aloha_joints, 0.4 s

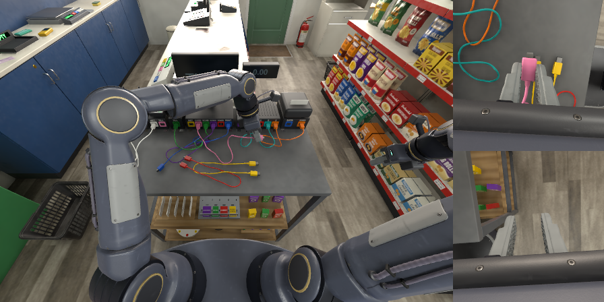R joints 14 9 -34 94 8 51 -54, 388 -526 1011, 34 0 -94, 0 -100 0, 31. L joints -20 47 25 72 -20 65 -43, 491 -116 1033, 0 -35 -94, -100 -1 0, 17. Torso joints 499. Base. Head 0 52. Camera 48 -2 1506, 62 0 -79, 0 -100 0
[-0.351, 0.823, 0.437, 1.253, -0.347, 1.132, -0.757, 0.15, 0.252, 0.151, -0.593, 1.643, 0.145, 0.885, -0.948, 0.28, 0.499, 0.000, 0.000, 0.000, -0.002, 0.902]

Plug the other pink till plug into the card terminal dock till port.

[-0.223, 0.594, 0.322, 1.423, -0.315, 1.053, -0.535, 0.00, 0.253, 0.152, -0.593, 1.643, 0.146, 0.884, -0.948, 0.28, 0.499, 0.000, 0.000, 0.000, -0.003, 0.899]
